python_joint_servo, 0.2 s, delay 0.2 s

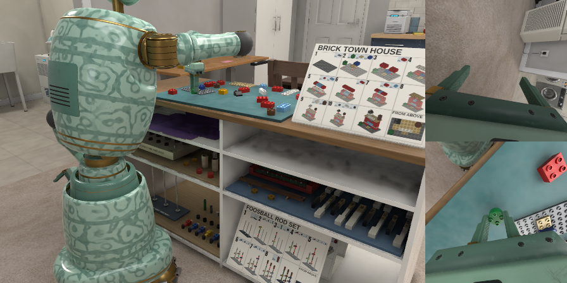R joints 109 25 -92 110 126 -108 -35, 479 -67 832, -1 -1 -100, 44 90 -1, 31. L joints -14 0 3 62 114 81 17, 18 392 362, -43 63 -64, -4 70 72, 110. Torso joints 163. Base. Camera -659 -1044 1148, 74 57 -36, 61 -79 -1
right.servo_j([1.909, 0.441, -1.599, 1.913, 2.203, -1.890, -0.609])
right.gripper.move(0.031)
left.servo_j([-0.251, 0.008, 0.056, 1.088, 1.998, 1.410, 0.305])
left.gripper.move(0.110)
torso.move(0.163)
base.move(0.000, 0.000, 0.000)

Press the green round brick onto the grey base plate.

right.servo_j([1.975, 0.172, -1.624, 1.524, 2.269, -1.882, -0.466])
right.gripper.move(0.000)
